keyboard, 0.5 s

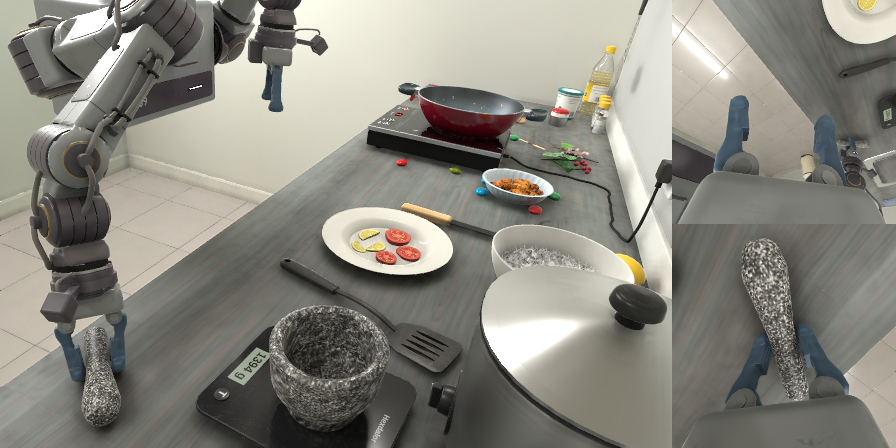R -244 450 428, 17 93 -34, -90 0 -44, 25. L -93 227 865, -3 100 -5, 26 -4 -96, 72. Base. Camera 468, 5 48 88, 100 -10 0

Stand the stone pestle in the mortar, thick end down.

R> a1 r39 x25
